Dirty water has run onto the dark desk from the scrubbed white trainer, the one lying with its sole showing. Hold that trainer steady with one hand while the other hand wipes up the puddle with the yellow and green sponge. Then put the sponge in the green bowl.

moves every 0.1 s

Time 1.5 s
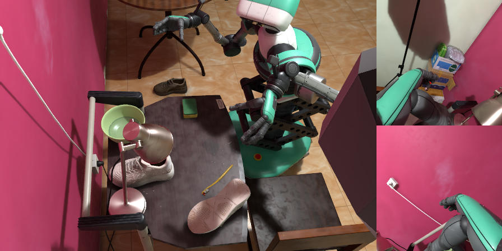C554 R477725532476503403405477523096t515488623i521606624m504606625r487607622l472604602e557797600 L537701395414547481477497597096t515512623i521394624m504394625r487393622l472396602e648717421

hold
R499504500e500504498 L499504500e502497505
R498513500500500499500e498515495 L497513500500500499500e505497514
R498523500e496526493 L497521500e505504520
R498526500e494531493 L497525500500500499500e504513521
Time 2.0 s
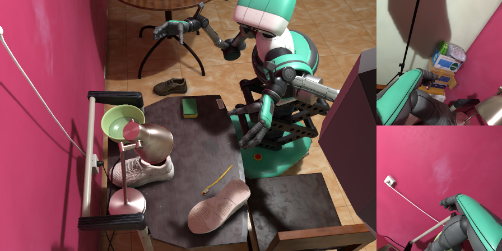C554 R477733532476504403405478523096t515488623i521606624m504606625r487607622l472604602e557803599 L536708395415549481477498597096t515512623i521394624m504394625r487393622l472396602e649717426

R499524500e493531493 L499524500e503518519
R501518500e490529493 L502519500e502522517
R503510500500500501500e484526492 L504512500500500501500e500523515
R504500501e487514493 L505503500500500502500e501513511
R502496501500500501500e495503497 Le502503506
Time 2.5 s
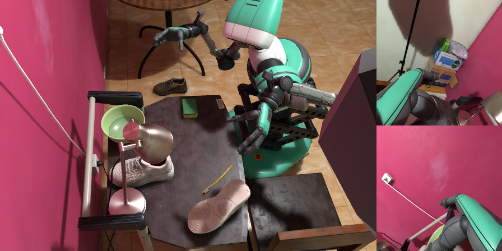C554 R477739533476503403405477523096t515488623i521606624m504606625r487607622l472604602e551818595 L536715395414547481477497597096t515512623i521394624m504394625r487393622l472396602e650727435

Re501498500 L503497500
hold
L499502500
hold
Lt500503499i500496498m500499499
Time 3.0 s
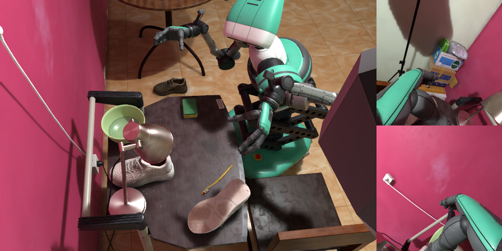C554 R477739532476503403405476523096t515488623i521606624m504606625r487607622l472604602e551817595 L537715395414547481477497597096t515512623i521394624m504394625r487393622l472396602e650727435

R501500500 Lt499510495i500489494m500492496r500496498l500498499
Lt499517490i500483489m500488492r500492495l499493495
Lt501519486i500478484m500481486r500483489l499487490
Lt502515488m500486489r500481486l499485487
Lt501509492m500490492l498486486
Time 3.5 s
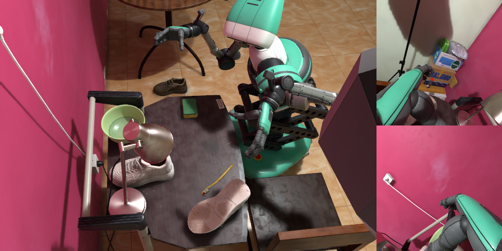C554 R477739532476503403405476523096t515488623i521606624m504606625r487607622l472604602e551817595 L537715395414547481477497597096t516534609i521372609m504374611r487374609l471382591e650727435

Lt498504497i500497497m500494496
Lt499501499r500497497
R500501499 L500501499t500500499l499497496
R499509490504499500500 L498509492501498498500l499497496e495504490
R498518478509498500500 L496520483501495496500e489510479
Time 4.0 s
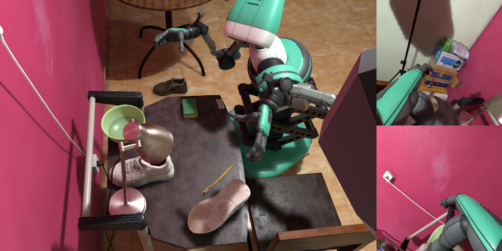C554 R477742530477507403405475521096t515488623i521606624m504606625r487607622l472604602e552817595 L536718393415549479475497597096t515536606i521370607m504370609r487370605l470377586e650728434

R499525470512498500500 L494529477501492495500e485515473
R502530468514498500500 L494534475501491495500e482518472
R506532469515497500500 L495536477501490494500e484514477
R509533470515497499500 L497537479501490494500e487502487
R513534473515497499500 L500540482501489493500e491493493
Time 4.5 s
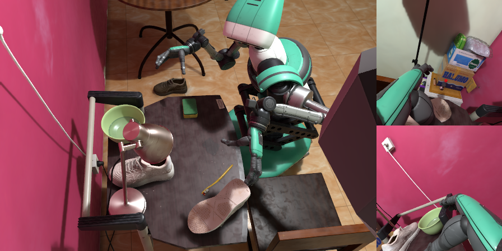C554 R480760513482533407404472509096t515488623i521606624m504606625r487607622l472604602e551817595 L534738380426559467458499591096t516536606i521370607m504370609r487370604l470377586e642734422

R517533475516497500500 L502541485502489493500e491490494
R521532477516497500500 L505542489502489493500e490490493
R524532479516497500500 L507542493502489493500e489492493
R525530484515497500500 L509539497501489493500e489493493
R525528488513497499500 L510536500501490494500e489490495
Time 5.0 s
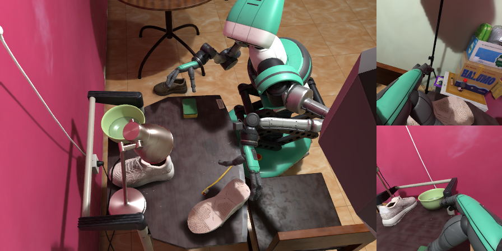C554 R492778502486558420404471496096t515488623i521606624m504606625r487607622l472604602e553818595 L538761375443568455441503580096t516536606i521370607m504370609r487370604l470377586e636729419

R523522491511498499500 L509531503501492495500e490490496
R521518493509498500500 L509526504501494495500
R513512496506499500500 L506516503501496497500
R505504498502499500500
hold
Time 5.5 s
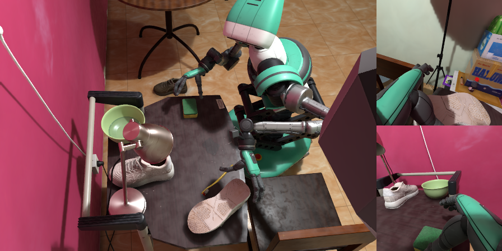C554 R499785500488567426404472491096t515488623i521606624m504606625r487607622l472604602e555818595 L542771376450572451434505575096t515536606i521370607m504370609r487370604l470377586e633727417

hold
R501509497t500502501i500498501m500498500r500498500l500499501 L501510501500501500500t500498502i500502502m500503502r500502502l501503503
R501520494t500505501i500495501m500495500r500495500l500497502 L502520502500502500500t500492508i500508507m500508507r500507507l502508508
R502524492t500504501m500495500 L502523502500502500500t500488510i500512510m500512510r500511510l502512511
R502522493500501500500t500505501i500494500m500495500r500495500 L502522502500502500500t500489508i500513509m500512509r500512509l501512510
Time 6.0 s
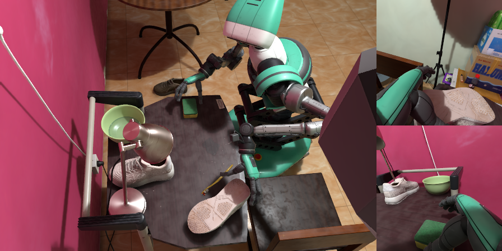C554 R500793497488567426404472490094t515492624i521600625m504602625r488602622l472602604e560819597 L543779377449572453436506577096t515528614i521379615m504379617r487378612l472389598e633726417

R502520494i500498500m500499500r500496500l500496502 L502520502501502500500t500492505i500513509m500513508r500514509l500511507
R501517494t500507501i500498500m500499500 L502517502t500495503i500513508m500513508r500514508l500510506
R501514495t500502500m500498500l500499500 L501514502500501500500t500496502i500512506m500512505r500512505l500509505e499503497
R501511497t500504501i500496501m500498500r500499500l500499500 L501511501t500496502i500514504m500512503r500512503l500505503
R501506498t500509501i500493501m500496500 L501505501500501500500t500494504i500512502m500512501r500511501l500504502
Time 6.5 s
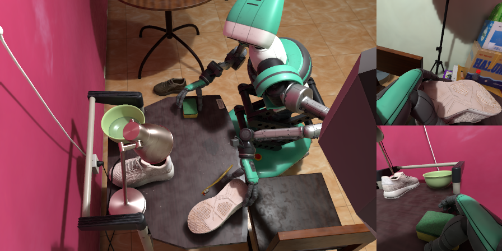C554 R501801495488567427404472491084t515498625i521596626m504599625r488598622l472598605e565820598 L543787378448572454438505578096t515519619i521400625m504398625r487398622l472402606e632726416

Rt500501500i500499500m500499500l500501500 Lt500492504i500509500m500512500r500513500l500506503
Rt499506500i500498500m500498500l500500501 L500500500t500492504i500503500m500512500r500511500l500510503
Rt499493498i500504499m500501500l501498501 L499502500t500489503i500497500m500512500r500511500l500510502
Rt499492498m500501500l500499501 Li500499500m500499500r500501500l500506501
Rt499490498m500501500 Lt499488503i500506501m500501500r500501500l500498500
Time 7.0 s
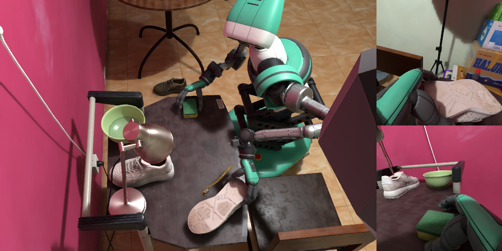C554 R501802494488567427404472491084t516498624i521596625m504598625r488598622l472598606e565820597 L543787378448572454439505579089t516509624i521404625m504408626r487409622l472412609e632726416

L500501500t498483503i500511500m500503499r500502500
Rt498495499m500499500 Lt498480503i500511501m500507500r500504500
R500500500t498503500i500496500m500497500r500497500l500497501 Ll501503501
R500499500t499511500i500491500m500492500r500492500l500493503 Lt497483502
R500498500t499514500i500487500m500488500r500488500l500488502
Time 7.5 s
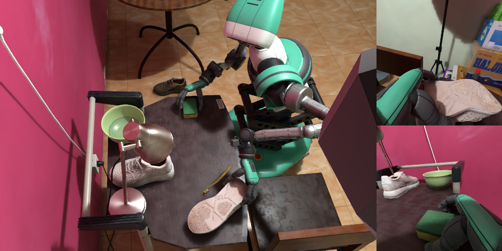C554 R501802495488567427404473491075t515501624i521590625m504593625r488593622l473590609e565820597 L543787378448572454439505579082t517505625i521406626m504408626r487408621l472410609e632726416

Rt499514500i500487500m500488500r500488500l500487501
Rt500513500i500488500m500488500r500488500
Rt500505500i500495500m500494500r500495500
Rt500505500i500495500m500495500r500495500 Lt496485502r501505500
Rm500495500r500496500
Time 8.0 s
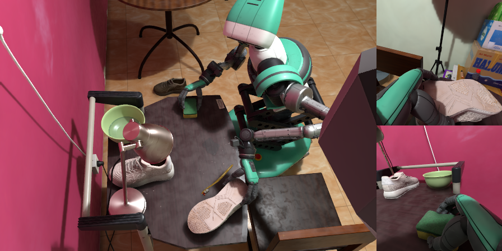C554 R501801495488567427404472491054t516511624i521579625m504581625r488580622l473579609e565820597 L543787378448572454439505579082t516505625i521407626m504408626r488408621l472410609e632726416

R500499499t499505500
R503492493500499500500
R506485484500497500500t500506500e487500484
R510486474500495500500e480499481
R513492466500493500500t500503500i500499500r500496500l500498500e472495484
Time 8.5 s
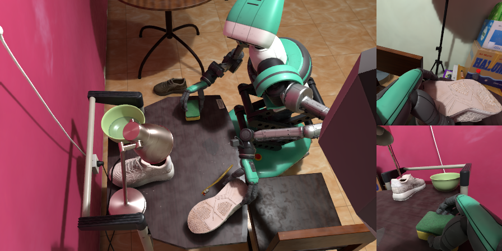C554 R504796486492567426405472486050t515512624i521577625m504578626r488578622l473579609e560820592 L543787378448572454438505579082t516505625i521407626m504408626r488408621l472410609e632726416

R515497461500492500500t500510499i500495499m500496499r500493500l500494500e466491487 Lt495485502m501507499
R516501460500493500500t500517498i500492499m500494499e475493482
R516503460500493500500t501520498i500491499e487497475
R516503459500492500500t500518497i500492499m500494499r500495499l500497500e494498472
R515504461499492500500t499511498m500494499r500493499l500495500e496497475
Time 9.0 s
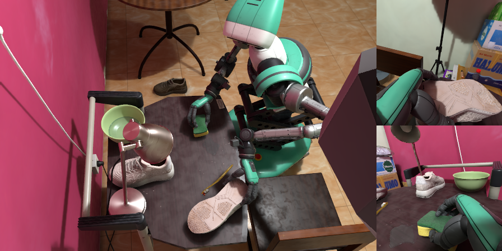C554 R513797464502567426408472472033t517523624i521568624m504575625r487573622l472573609e549817580 L543787378448572454438505579083t516505624i521407626m504408625r488408621l472410609e632726416

R514507465499494501500t498506499i500497500m500494499r500492500l500494500e498497480 L500501500
R512511471499495503500t498503500i500500501e502500485
R511512476498497504500t498502500r501494500l501496500e506501489
R514509481498499503500m501496500e508502489
R519504483t498503499r501497499e503499489
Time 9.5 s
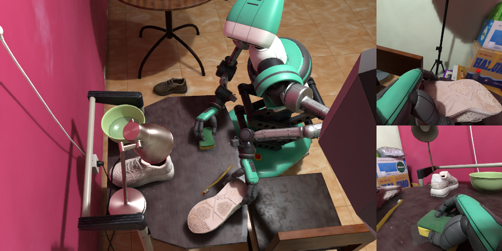C554 R520802450503565424411467468036t517519625i521567625m504573625r487569623l472568609e550817571 L543787378448572454438505579083t515505624i521407626m504408625r488408621l472410609e632726416

R521503483i500501500r500497499l500498500e497497489
R521503483e494495488 Lt496486502
R522502483t498504499r500498499e493494488
R521502483t498504500e491493487
R515502481501499499500e489491484
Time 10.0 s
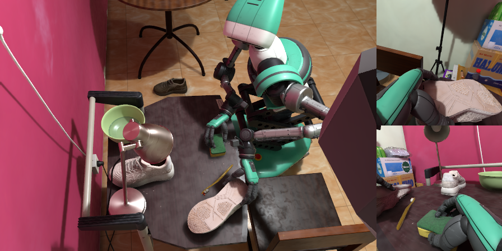C554 R531802441503565424411466468039t517516625i521567625m504573626r487569622l472567610e547814565 L543787378448572454438505579083t515506624i521407626m504408625r488408621l473410609e632726416

R507503480i500502501r500499500e486488484
R495503486e481486491
R483502495e476486501
R477503505e474487510
R476503513e474487517
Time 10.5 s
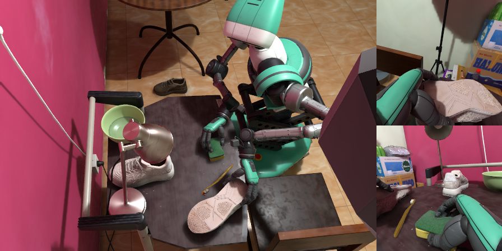C554 R525802438504565424412467467040t517515625i521567625m504573626r487570622l472567610e536807562 L543787378448572454438505579083t515506624i521407626m504408625r488408621l473410609e632726416

R477503517e476488521
R477502517t498506499e482491521
R477503517e488495520
R478501517e490496519 Lt497486502m500506500l502504501
R482491513e490494512
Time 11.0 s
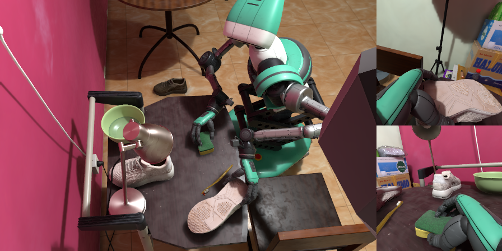C554 R514801446504565424412467467040t518515625i521567625m504573626r487570622l472567610e527803572 L543787378448572454438505579083t515506624i521407626m504408625r488408621l473410609e632726416

R486480508e490491504
R486472504500504500500i500501500e491489497
R481470503500507500500
R479472503500508500500
R477475503500509500500
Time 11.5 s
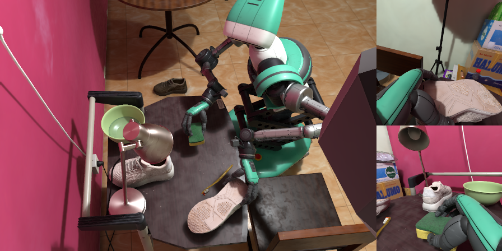C554 R504787449496565424409467476040t518515625i521568625m504573626r487570622l472567610e523797571 L543787378448572454438505579083t516506624i521407626m504408625r488408621l473410609e632726416

R478478502500509500500
R481481501500508500500e494490490
R489489501
R496496500
R499500500 Lt498486503r500505501l501503501
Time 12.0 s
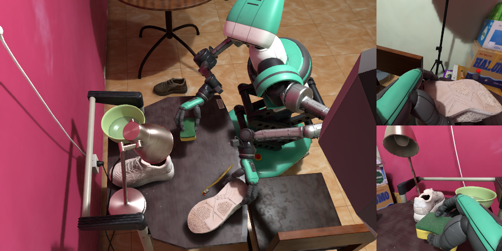C554 R497780449490565425407468484040t518515625i521568625m504573626r487570622l472567610e521794567 L543787378448572454438505579083t516506624i521407626m504408625r488408621l473410609e632726416

hold
L500500500
Lt498483503r500503500l501503501
hold
hold
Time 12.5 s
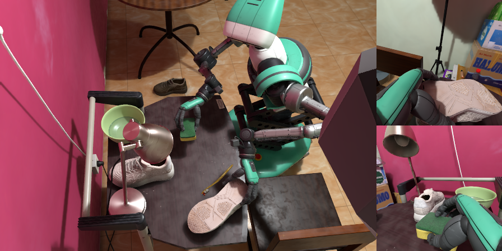C554 R498780449490565425407468484040t518515625i521568625m504573626r487570622l472567610e521794567 L543787378448572455439505579085t516508624i521407626m504408626r488408622l473410609e632726416

L500500500
hold
hold
hold
R498498501500501500500 Lt498485503
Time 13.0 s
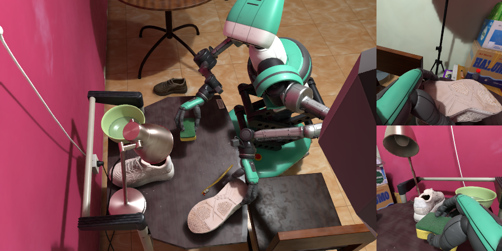C554 R497780449490565425407468484040t518515625i521568625m504573626r487570622l472567610e521794567 L543787378448572455439505579085t516508624i521407626m504408626r488408622l473410609e632726416

R484491503500502500500 Lt499493501i499504500m500503500r500502500l500501500
R469483505500503499500 Lt500499500i500499500m500499500r500499500l500499500
R459478506500504499500e488483499 Lt500501500
R454476507501504499500e486479499 L500499500i500498500m500498500r500498500l500498499
R451478508501504499500e487479499 L500494500t499501500i500498500m500498500r500497500l500497499
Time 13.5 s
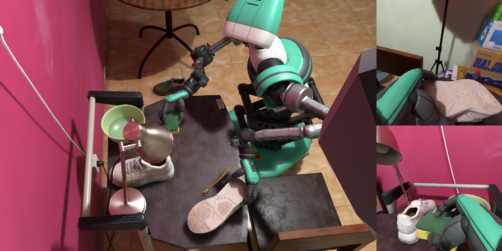C554 R478770452486566426405469490040t518515625i521568625m504573626r487570622l472567610e516787566 L543787378448572455439505579092t516512623i521405626m504406626r488406622l472409608e632726417

R451482508501505499500e488478499 L500487499t500501500i500497500m500496500r500496500l500496499
R449487509505506499500e484468500 L500481500t499506497i500488498m500487499r500489499l501491496
R448492508508507500500e485463497 L500478500t499513493i500483495m500482496r500482496l500481489
R447496508510507500500e487459496 L501476500t502516491i500482491m500482493r500479492l499479486
R448500507510506499500e489454494 L502474500t500516489i499484490m500485491r500482490l498480485
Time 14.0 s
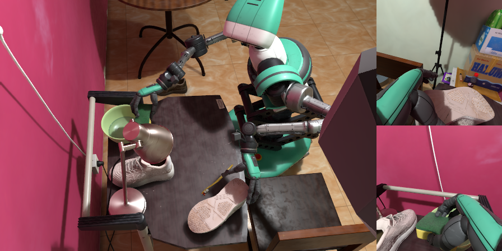C554 R449766457480575437404472497040t518515625i521568625m504573626r487570622l472567610e508769565 L543776378448572454438505579096t517526616i521386620m504386621r487385617l472390598e635725419

R448502508511507499500e493452489 L502474502499500500500t497512490i500483485m500483487r500485489l497484485
R450505507512508500500e500454479 L503475502t498507493i500487489m500486489
R459515505514508500500e507464470 L503478502498500499500t499504495r500491493
R471525503517507501500e514476463 L502479501l499497496
R485532501517506501500e518489461 L502481501499500500500r500497497
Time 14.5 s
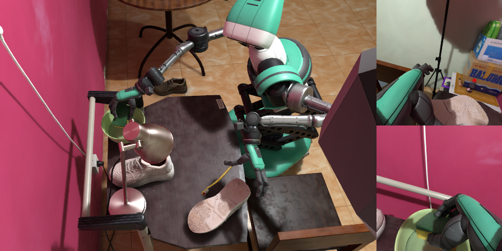C554 R427775460475589461404473502040t518515625i521568625m504573626r487570622l472567610e510749552 L544763378448572453439507579096t515536606i521370607m504370608r487369605l470376585e638725422

R496533499516505501500e521500463 L502482502499500500500
R501533498511503501500e516508473 L503484502
R502533499506501500500e509513485 L502487501499500500500
R500528500e505512493 L500492501
R500521500
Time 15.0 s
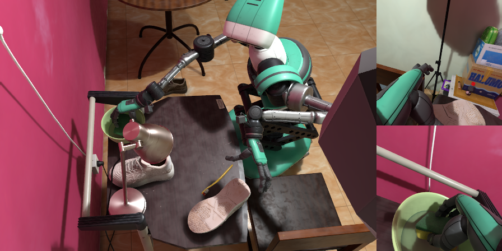C554 R427791461474593474404473501040t518515625i521568625m504573626r487570622l472567610e517752540 L545756379448571452438509578096t515536606i521370607m504370608r487369604l470376585e639725423

R502512499
R501504500500501501500
hold
R501499500500500500500
hold
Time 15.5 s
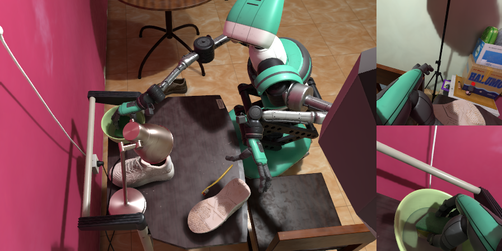C554 R427793460473593474404472502040t518515625i521568625m504573626r487570622l472567610e517754540 L545756379448571452438509578096t515536606i521370607m504370608r487369604l470376585e639725423

hold
Rt497506500i500501500m500498499
Rt497498501i500510502m500506501r500507501l500508501
R500500500t497484501i500524502m500522501r500524502l499520500
Rt498476498i500534499m500526501r501532500l498531495
